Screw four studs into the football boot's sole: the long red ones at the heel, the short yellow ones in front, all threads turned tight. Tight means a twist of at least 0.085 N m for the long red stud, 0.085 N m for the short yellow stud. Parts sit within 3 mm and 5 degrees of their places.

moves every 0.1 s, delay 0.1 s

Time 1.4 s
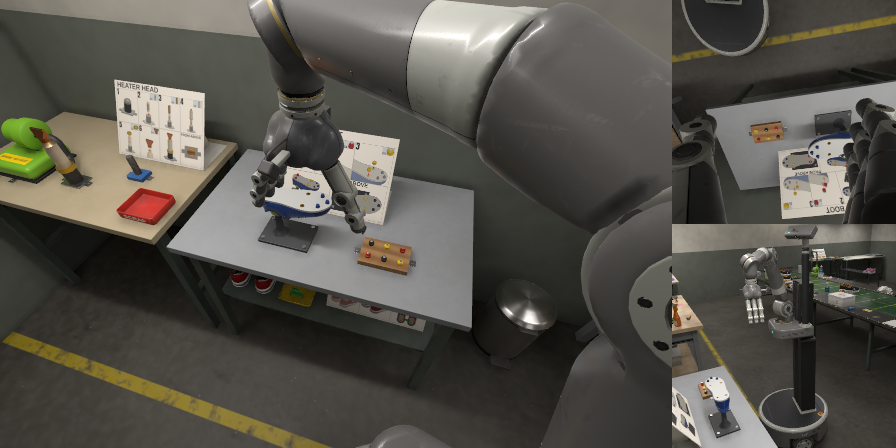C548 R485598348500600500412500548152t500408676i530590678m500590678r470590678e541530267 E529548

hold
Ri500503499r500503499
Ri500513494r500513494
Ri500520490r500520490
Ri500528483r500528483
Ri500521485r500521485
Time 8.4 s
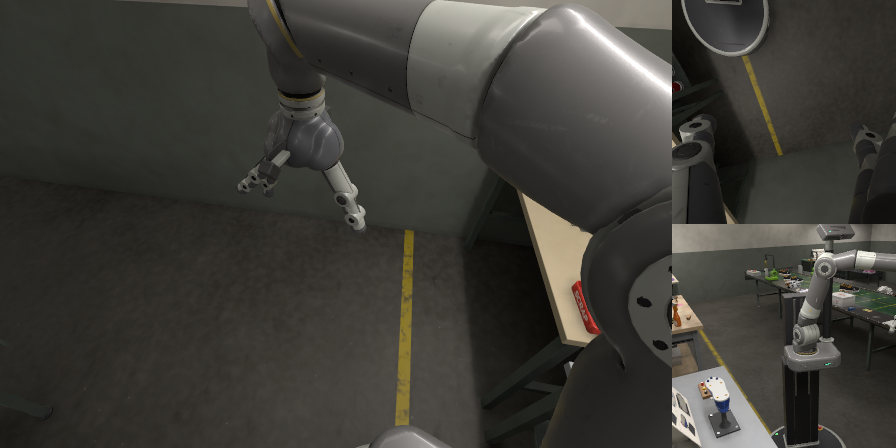C548 R485598348500600500412500548152t500407676i530622659m500590678r470622659e541530266 E529548

B501500495
B499500489
B499500482
B500500475
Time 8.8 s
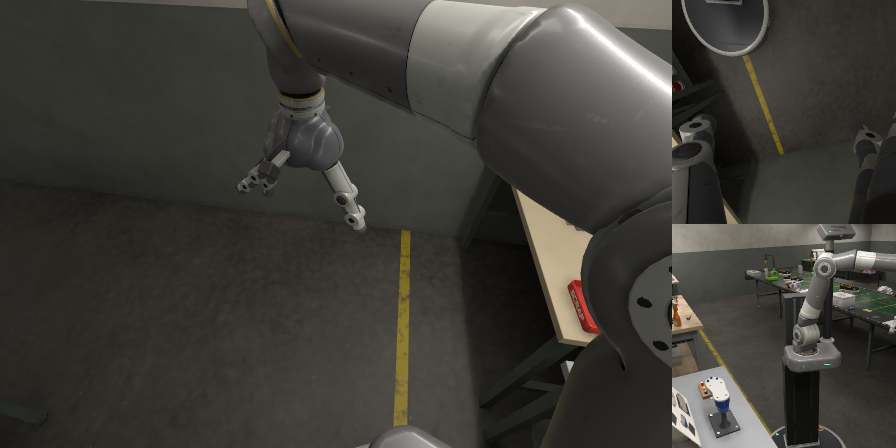C548 R485598348500600500412500548152t500407676i530622659m500590678r470622659e541530267 E529548

B500500469
R501500501 B500500463
R501500500 B500500457
B500500451
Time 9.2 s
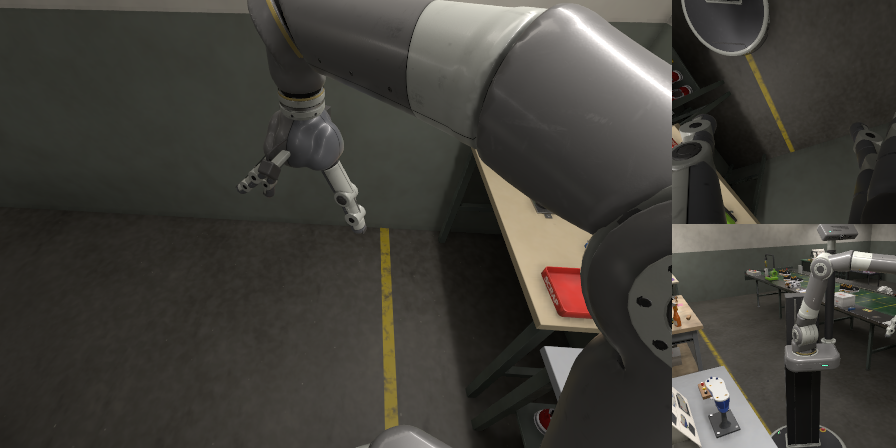C548 R485598348500600500412500548152t500407676i530622659m500590678r470622659e541530267 E529548

B500500446
R501499500 B500500441
B500500436
R501500500 B500500432
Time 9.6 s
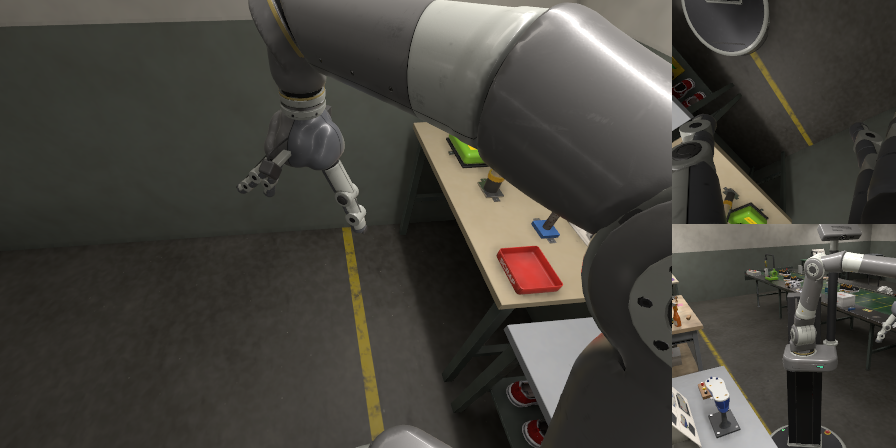C548 R485598348500600500412500548152t500407676i530622659m500590678r470622659e541530267 E529548

B500500428
B500500426
B500500423
B500500421
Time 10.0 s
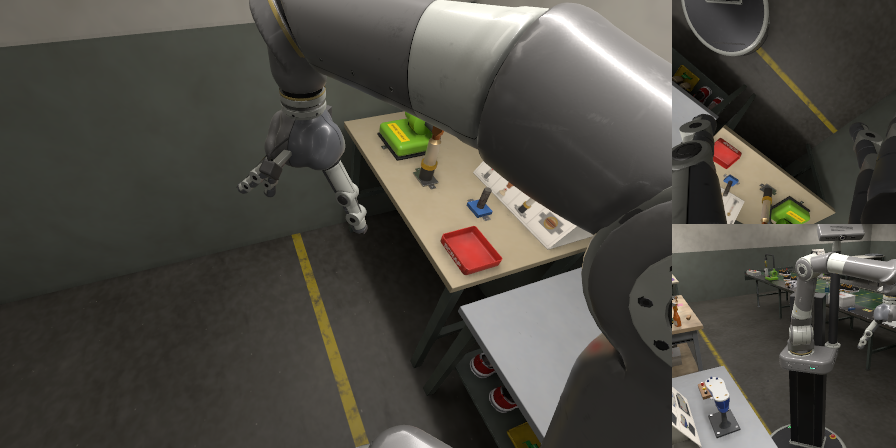C548 R485598348500600500412500548152t500407676i530622659m500590678r470622659e541530267 E529548

B499500419
B499500418
B500500417
B500500418
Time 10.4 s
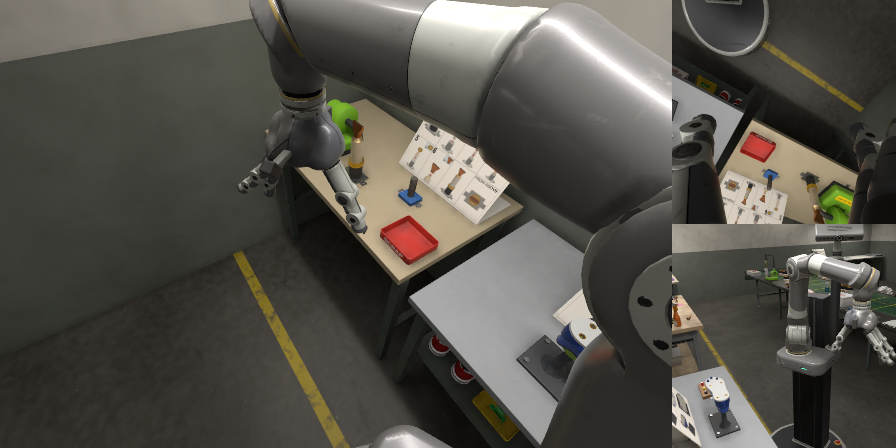C548 R485598348500600500412500548152t500407676i530622659m500590678r470622659e541530267 E529548

B500500419
B500500420
B500500422
B500500424
